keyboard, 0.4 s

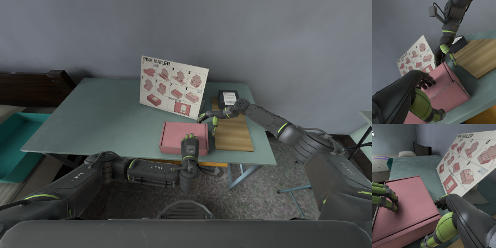R 104 592 421, -39 84 -39, -71 1 71, 90, tips 15 -6 125, 21 100 126, 4 99 125, -12 99 122, -28 99 105. L 35 581 297, 2 91 41, -5 41 -91, 67, tips 15 -6 124, 21 -87 126, 4 -89 126, -13 -88 122, -28 -90 109. Base. Head 0 53. Camera 1433, 0 80 61, 100 0 0

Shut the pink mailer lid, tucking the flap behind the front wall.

R> d4 r4 w1 i1 e1 l2 L> a6 r5 w4 k2 e1 j1 x7 thumb 0 -3 0 index 0 3 -1 middle 0 3 0 ring 0 4 0 little 0 2 1
